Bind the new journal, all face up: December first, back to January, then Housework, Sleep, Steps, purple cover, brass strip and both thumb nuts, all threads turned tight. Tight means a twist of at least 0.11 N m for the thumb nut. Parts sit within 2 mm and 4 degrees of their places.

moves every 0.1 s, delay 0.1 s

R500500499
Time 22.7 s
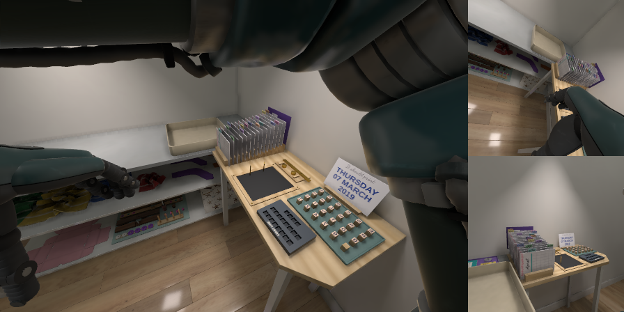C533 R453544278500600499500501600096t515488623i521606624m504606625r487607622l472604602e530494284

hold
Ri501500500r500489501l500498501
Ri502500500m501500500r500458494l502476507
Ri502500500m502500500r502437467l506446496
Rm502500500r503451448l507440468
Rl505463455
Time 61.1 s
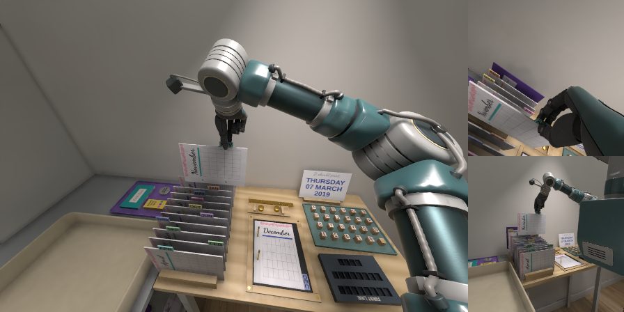C533 R496551351493600497515504599000t515541624i525553625m507554625r490542556l478542551e573532304

R547501479486518528500e556528479
R554509473485518528500
R557517469484517526500
R556523469484517525500
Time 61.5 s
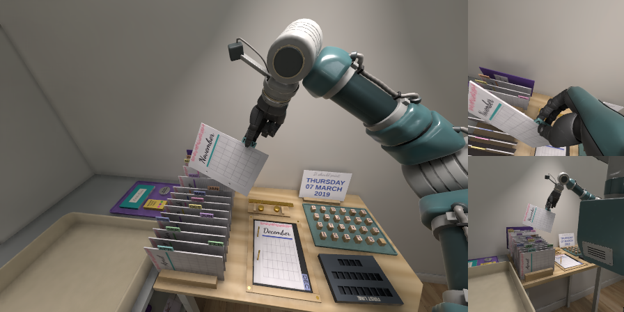C533 R515551340453587485533533589000t515541624i525553625m507554625r490543556l478542551e597545291

R553530470483517524500
R551535470482516523500
R547540469482516522500
R542545470482517521500
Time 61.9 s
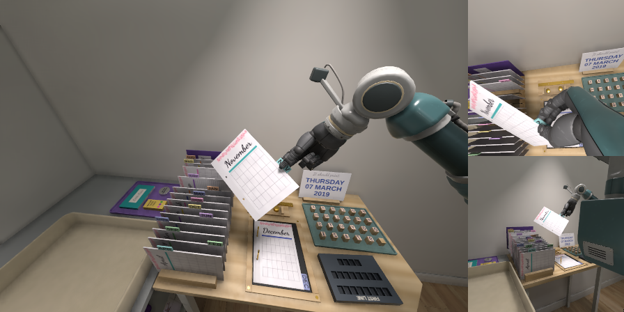C533 R538565327419557483534568564000t515541624i525553625m507553625r490543556l478542551e618560263

R535551470482517520500
R529555471483516519500
R522559472483516518500
R516560474483517516500
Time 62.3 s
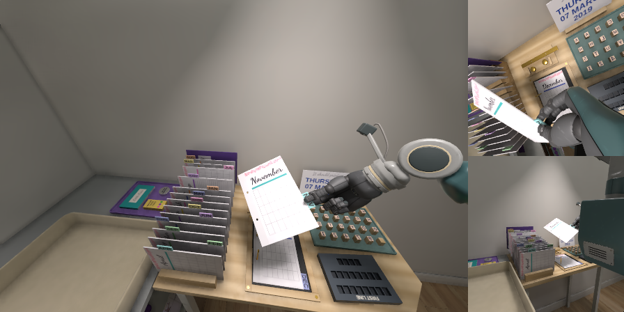C533 R550587315404527494523590536000t515541624i525553625m507553625r490543556l478542551e624558233

R509556478484516514500
R503550483486514512500
R499540489489512509500
R497529494491509506500
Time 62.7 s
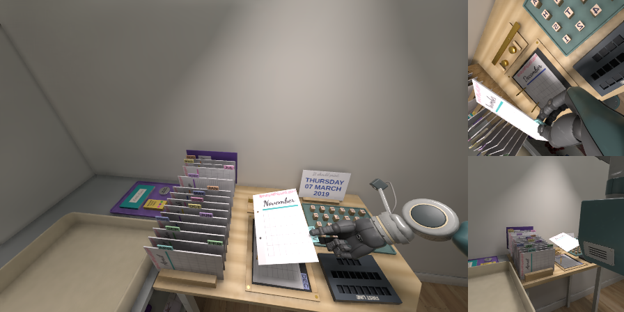C533 R552606309401511509512598514000t515541624i525553625m507553625r490543556l478542551e624554224

R496515497495505503500
hold
R499499499
hold
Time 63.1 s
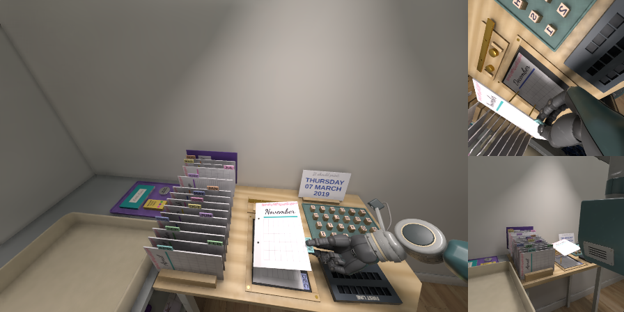C533 R552612308401507515508599508000t515541624i525553625m507553624r490543556l478542551e624554225

R499501499500500500500
R499509500499499503500
R500517500497498505500
R500522499497497506500
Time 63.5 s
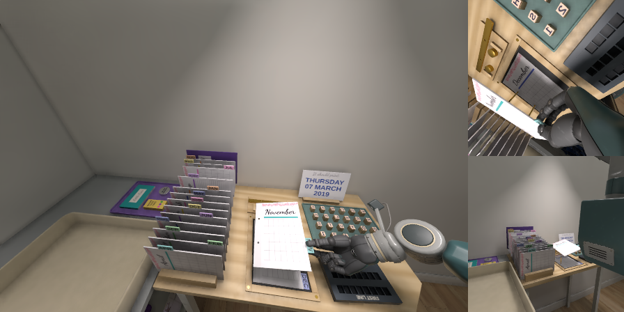C533 R552614309401505514506600506000t515541624i525553625m507553624r490543556l478542551e624556227

R500522499497498505500
R501520499497499504500
R501517499498499502500
R501511498
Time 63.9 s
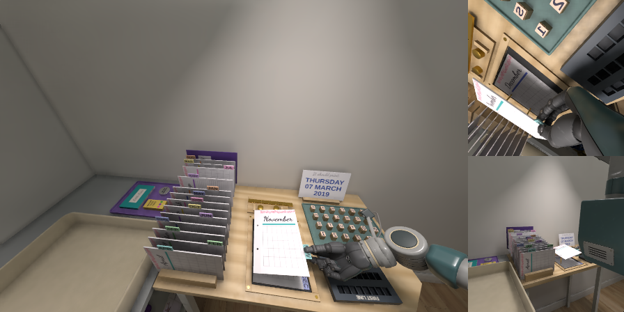C533 R553624308401498511498600501000t515541624i525553625m507553624r490543556l478542551e624560232

R502505498
R502503498
R502502499
R501501499
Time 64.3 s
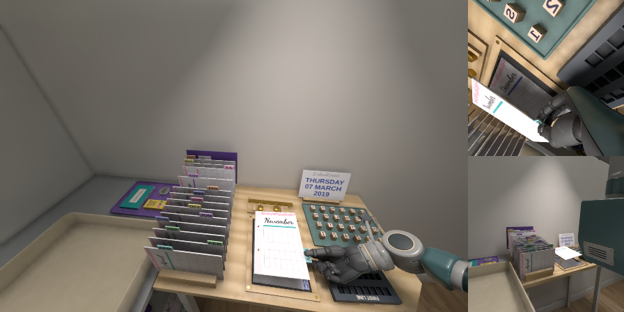C533 R554626308401498511499600501000t515541624i525553625m507553625r490543556l478542551e624560232

hold
hold
hold
R499497499500500499500
R499496500499500498500
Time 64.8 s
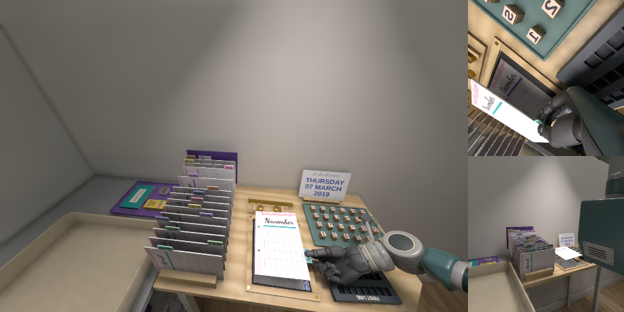C533 R554626308401499511499600501000t515541624i525553625m507553625r490543556l478542551e624560232

R499497500499500498500
R499500500
R500501499
R500501499
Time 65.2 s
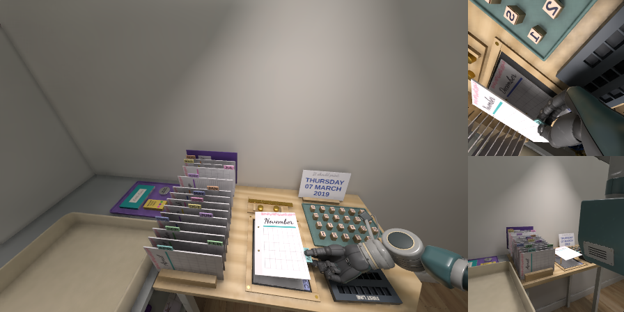C533 R554625308401501511501600500000t515541624i525553625m507553625r490543556l478542551e624560232

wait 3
R499500499
R499501498501501500500
R498501498
R498500498
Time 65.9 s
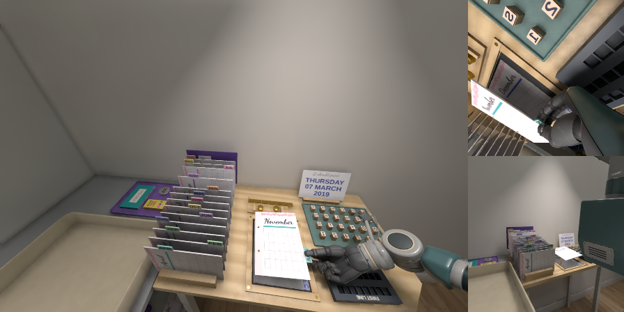C533 R554626308401500512501600501000t515541624i525553625m507553625r490543556l478542551e624560232

hold
hold
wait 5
R498504499499501492500
R497508499498500484500t501516494i497492497m499493497
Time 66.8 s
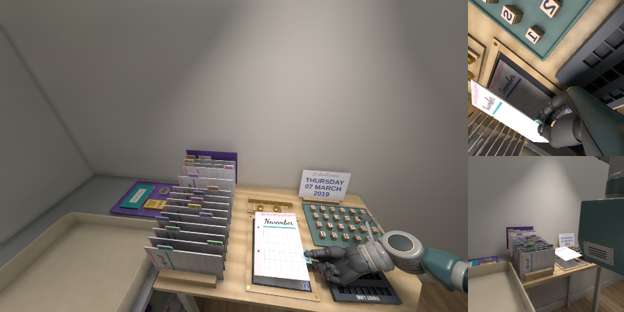C533 R554626308401502512502600501000t515541624i525553625m507553625r490543556l478542551e624560232

R495509499497500477500t500506498i499497499m500498499
R494509500497500472500t500499500i501500500m500501500
R494507500497500472500t500498500i501501499
R496504500498500476500t500497500i500501499m500501499
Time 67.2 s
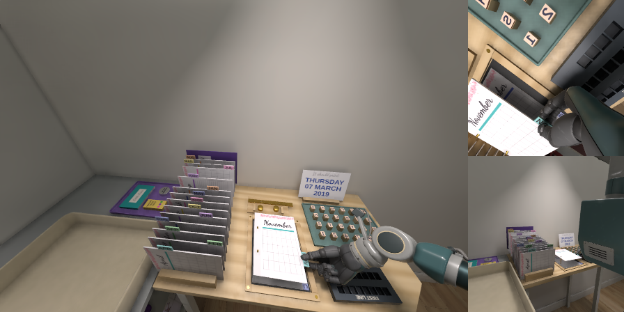C533 R553632308407536511536593497001t515540624i525556626m507555625r490543556l478542551e624562235

R503500500499501485500t500498500i499501499m500502499
R509496499t500495500i500504500m500505500r500499501l500499501
R516497497t500495500i500505500m500505500r500499502l500500503
R518497496i499504500r500498506l500499504
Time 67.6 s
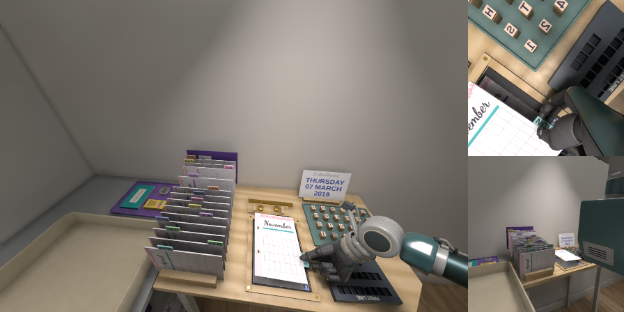C533 R556632308415552511552585495009t515535624i525559625m507559625r490543556l478541552e624561234

R512491497r500499504
R504483499500498499500r500499506l501498504
R494477502504492495500r500499505
R484473505509485490500t500503500i500499500m500498500l501499504
